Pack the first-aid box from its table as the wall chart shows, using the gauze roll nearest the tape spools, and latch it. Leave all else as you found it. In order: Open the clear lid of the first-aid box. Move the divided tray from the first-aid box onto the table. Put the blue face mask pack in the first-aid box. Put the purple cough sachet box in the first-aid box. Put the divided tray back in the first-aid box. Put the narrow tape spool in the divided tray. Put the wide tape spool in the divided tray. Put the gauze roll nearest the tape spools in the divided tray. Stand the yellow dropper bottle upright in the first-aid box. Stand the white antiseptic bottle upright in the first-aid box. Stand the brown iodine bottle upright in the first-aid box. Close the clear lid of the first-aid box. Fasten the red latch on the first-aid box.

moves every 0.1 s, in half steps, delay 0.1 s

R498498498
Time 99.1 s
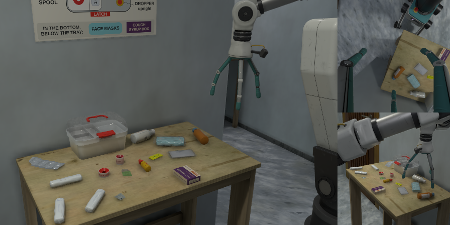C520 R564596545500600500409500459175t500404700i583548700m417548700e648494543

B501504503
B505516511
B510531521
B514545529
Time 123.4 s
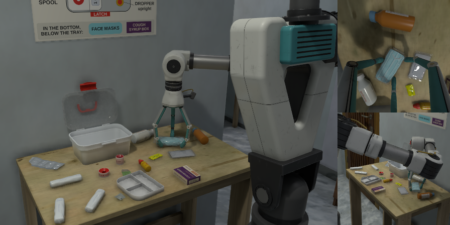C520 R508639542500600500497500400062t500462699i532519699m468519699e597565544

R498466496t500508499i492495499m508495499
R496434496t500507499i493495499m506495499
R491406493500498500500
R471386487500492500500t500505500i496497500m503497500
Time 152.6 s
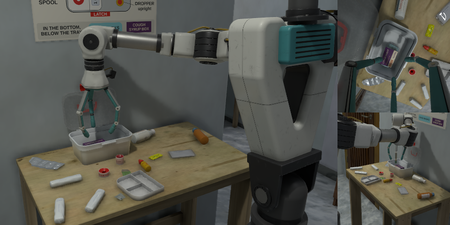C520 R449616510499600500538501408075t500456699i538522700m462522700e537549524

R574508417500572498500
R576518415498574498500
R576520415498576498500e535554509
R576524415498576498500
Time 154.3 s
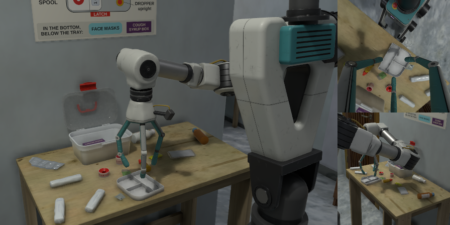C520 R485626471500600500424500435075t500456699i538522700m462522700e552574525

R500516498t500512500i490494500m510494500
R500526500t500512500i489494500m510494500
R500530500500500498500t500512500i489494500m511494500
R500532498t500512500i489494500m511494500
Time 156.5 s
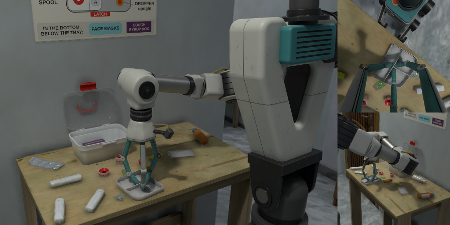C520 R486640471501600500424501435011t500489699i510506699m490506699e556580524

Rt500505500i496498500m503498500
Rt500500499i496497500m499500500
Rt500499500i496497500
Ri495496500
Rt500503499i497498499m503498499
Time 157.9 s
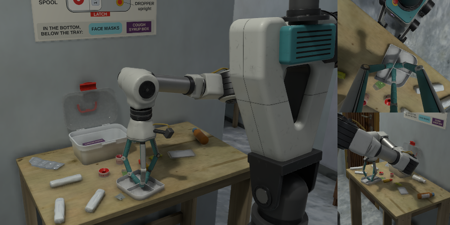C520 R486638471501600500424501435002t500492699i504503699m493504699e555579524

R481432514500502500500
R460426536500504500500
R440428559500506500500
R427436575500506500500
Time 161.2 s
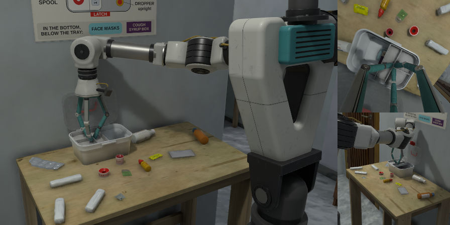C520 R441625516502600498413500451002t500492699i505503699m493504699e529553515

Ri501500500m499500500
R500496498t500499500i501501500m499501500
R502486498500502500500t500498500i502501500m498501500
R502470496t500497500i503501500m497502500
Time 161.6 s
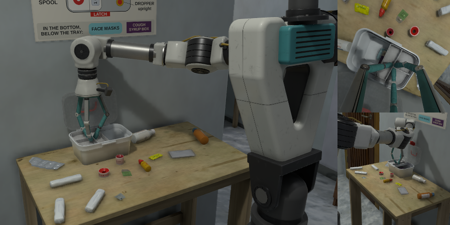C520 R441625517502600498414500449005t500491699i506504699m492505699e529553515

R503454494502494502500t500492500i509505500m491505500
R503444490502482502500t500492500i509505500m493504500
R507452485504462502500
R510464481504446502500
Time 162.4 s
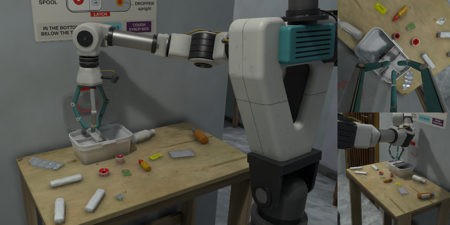C520 R443614512499600502445501417026t500481699i516510700m483510699e533550520

R515504473508422501500
R513504471508422501500e511510507
R513504473508422499500
R513506471508422499500
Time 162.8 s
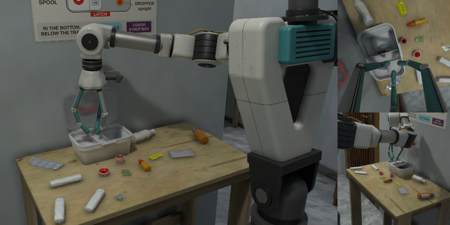C520 R445615508496600505488505401026t500481699i516510700m483510699e536551522

R513504473510424499500
R513504473510424497500
R513504473510424497500
R513506471511422495500
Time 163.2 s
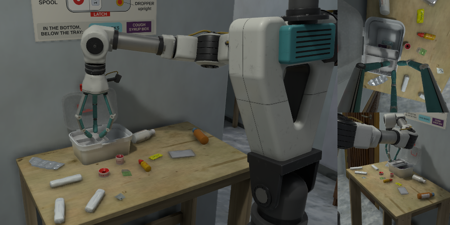C520 R447616504494599509534511407026t500481699i516510700m483510699e537551523

R513506471511422495500
R515504473511422495500
R515504473511424493500
R515504473513424493500
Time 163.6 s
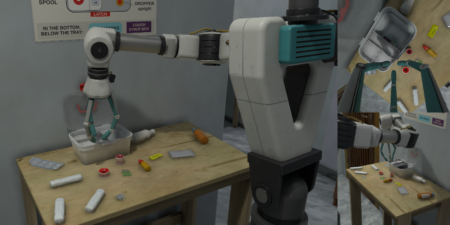C520 R449617500492599512569514429026t500481699i516510700m483510699e538550524

R513504473513424493500
R513506473515424493500
R513506473515424491500
R513506471515424489500
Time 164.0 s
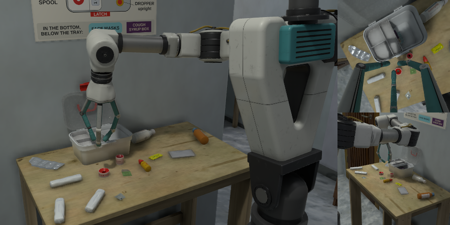C520 R452618496489598516595515473026t500481699i516510700m483510699e538547526

R513504471515424489500
R513504473515424489500
R513504473515424487500
R513506473515424487500
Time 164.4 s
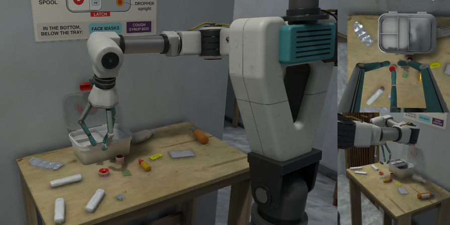C520 R453619492487597519599510513026t500481699i516510700m483510699e538545526

R513506473515424487500
R513506473517426488500
R510504477517426486500
R508504477518426484500
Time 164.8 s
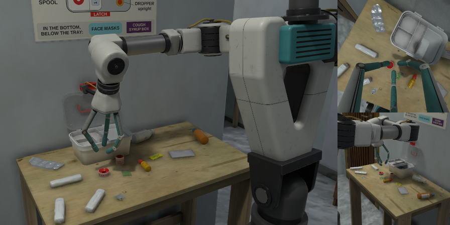C520 R456621488485596523580498560026t500481699i516510700m483510699e537541525

R508504481518426484500
R508506481520426484500
R505504484520426484500
R503506486520426482500
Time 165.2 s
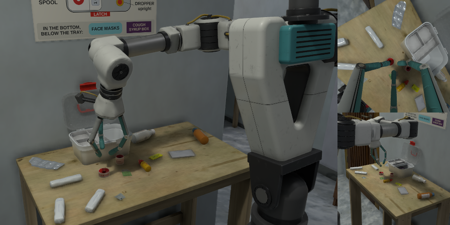C520 R457622485483595527545483588026t500481699i516510700m483510699e535537524

R501506490520426482500e491486493
R501506492520428480500e491486493
R498504496522428480500
R498504498522428480500
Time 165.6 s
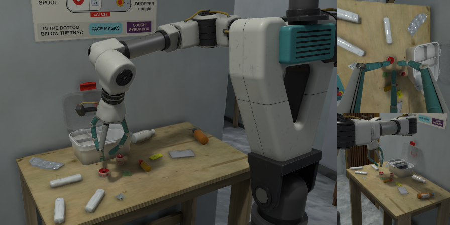C520 R457623484481594530507471596026t500481699i516510700m483510699e533535523

R496504502522430480500
R494504503520436482500
R493504505515452485500
R494502503511466489500
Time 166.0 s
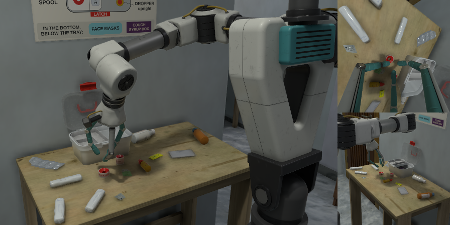C520 R457624485479592533464461585026t500481699i516510700m483510699e532531521

hold
hold
hold
R500498498500500500500
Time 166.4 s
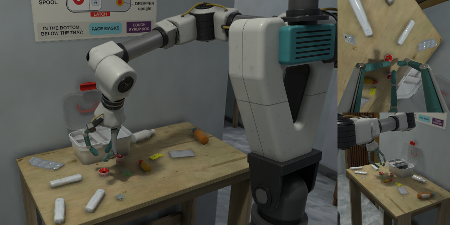C520 R456624485478591535450459577026t500481699i516510700m483510699e531529520

hold
R500500498t500497500i503501500m497501500
R500512500t500491500i508504500m493504500
R500528500t500489500i510506500m490506500
R500546500
R500556500
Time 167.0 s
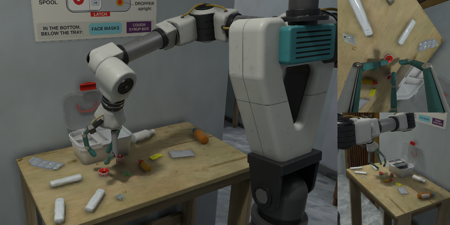C520 R456627486478591534450459577046t500470699i525515700m475514699e531532520

R500554500
R502544498
R500528498
hold
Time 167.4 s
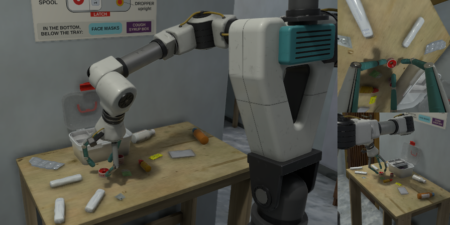C520 R456635486478591534450459577050t500469699i527516700m473516699e530536519

hold
hold
Rt500502500i498498500m502499500
Rt500505500i496497500m504498500
Ri496497500m504498500
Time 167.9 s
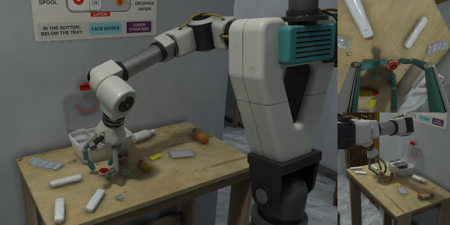C520 R456637486478591534450459577045t500472699i525514700m475515699e530537519

Rt500505500i495498500m504498500
Rt500505500i495498500m504498500
Rt500504500i495498500m504498500
Rt500504500i496497500m504498500
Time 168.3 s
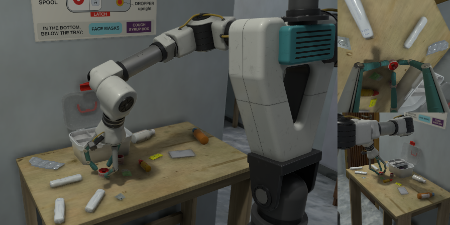C520 R456637486478591534450459577032t500478699i519511700m480512699e530537519

Rt500504500i496497500m504498500
Rt500504500i496497500m504498500
Rt500504500i496497500m504498500
Rt500504500i496498500m503497500
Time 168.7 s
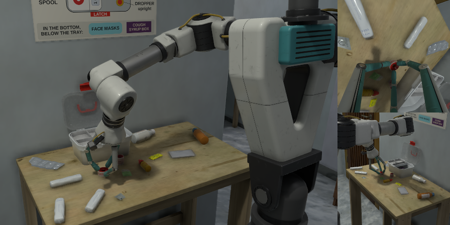C520 R456637486478591534450459577022t500483699i514508700m484510699e530537519

Rt500501500i499500500m500499500
Rt500504498i494497497m505497498
Rt500507498i490494496m509495497
R500496498t500506498
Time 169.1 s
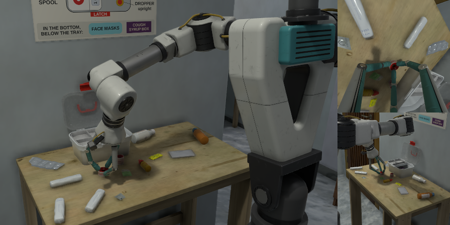C520 R456637486478591534450459577012t500487698i510506698m489507698e530537519

R500486498t500505499m505497499
R500468498500498500500i498499500
R505440494498496500500t500503500i497498500m503498500
R507422489498494500500t500497502i504502503m497502502
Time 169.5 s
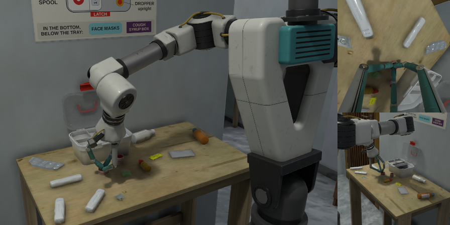C520 R456634486478591534450459576002t500491697i505502697m493504697e530536519

R505438488t500500502i501501502m500500502
R503468492500496500500t500502502i499500502
R500492496t500504501m503498501
R500498498t500505500i496498500m504498500
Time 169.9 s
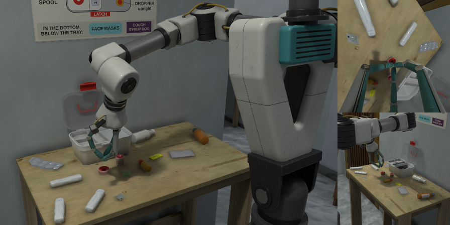C520 R456625484477592533448460575002t500493700i505503700m493504699e532529521

Rt500505499m504498500
R500498498t500497499i503502499m498501499
R498502502496500498500t500491499i508504499m493504499
R495504506489500493500t500486500i513507500m488507500
R493510513479502486500t500484500i515508500m486508500
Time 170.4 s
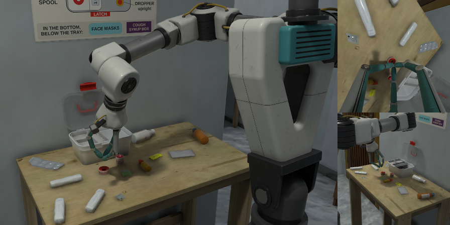C520 R456625485477592532447461575012t500487699i510506699m489506699e532530522

R492516519472504481500t500484500i514508500m486508500
R490522523466504477500
R488524525464504477500i505503500
R488526523466502479500
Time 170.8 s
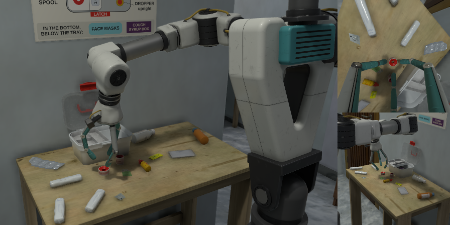C520 R456629487489598516445481581048t500469700i526515699m474515699e535537524

R490528519474502481500
R495536512483502488500
R498538504
R500536500496500498500
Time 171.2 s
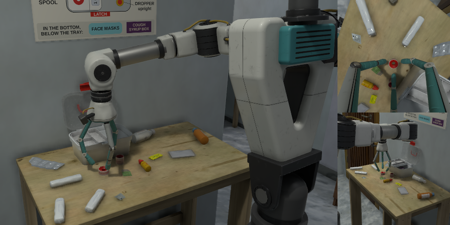C520 R455634489499600502445498584050t500468700i527516699m473516699e535543524

R500526498
R500514498500500500500
hold
R500500498
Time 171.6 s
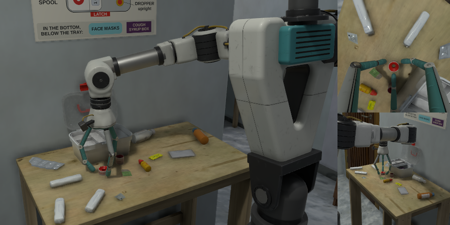C520 R455639489500600500445500584050t500468700i527516699m473516699e535546523

hold
hold
Rt500504500i497498500m503498500
Rt500505500i496498500m504498500
Rt500505500i496498500m504498500
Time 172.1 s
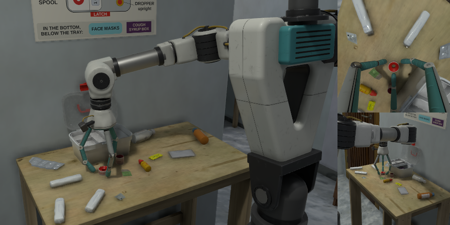C520 R455639489500600500445500584044t500472700i525514699m476514699e535546523

Rt500505500i496498500m504498500
Rt500505500i496498500m504498500
Rt500505500i496497500m504498500
Rt500505500i496497500m504498500
